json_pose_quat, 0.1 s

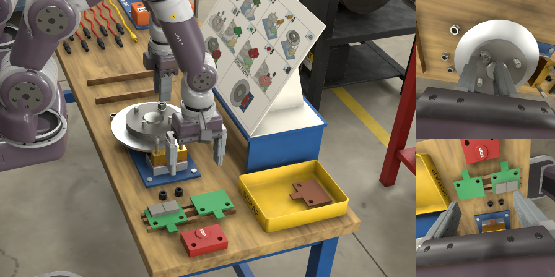R 373 -279 161, 0 0 -100, -100 5 0, 94. L 422 45 131, 0 1 -100, -3 -100 -1, 31. Base. Camera -112 -1325 1070, 35 72 -59, 91 -40 6
{"right": {"position": [0.373, -0.279, 0.161], "rotation": [0.001, -0.691, 0.723, -0.002], "gripper": 0.094}, "left": {"position": [0.422, 0.045, 0.131], "rotation": [0.003, -1.000, 0.016, 0.000], "gripper": 0.031}, "base": [0.000, 0.000, 0.000]}

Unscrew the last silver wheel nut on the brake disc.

{"left": {"position": [0.422, 0.046, 0.115], "rotation": [0.003, -1.000, 0.011, 0.000]}}
